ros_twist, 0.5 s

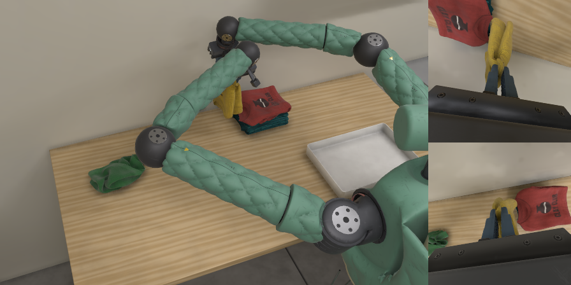R 953 253 327, 40 0 -92, 5 -100 2, 8. L 819 248 325, 50 0 -86, -5 100 -3, 8. Base. Camera -540 828 1389, 68 -25 -68, -35 -94 -1

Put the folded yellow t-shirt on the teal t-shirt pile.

right_twist: {linear: {x: 0.016, y: -0.058, z: -0.024}, angular: {x: 0.06, y: 0.01, z: 0.04}}
right_gripper: {position: 0.006}
left_twist: {linear: {x: 0.016, y: -0.063, z: -0.026}, angular: {x: 0.06, y: 0.01, z: 0.04}}
left_gripper: {position: 0.006}
cmd_vel: {linear: {x: 0.000, y: 0.000}, angular: {z: -0.002}}
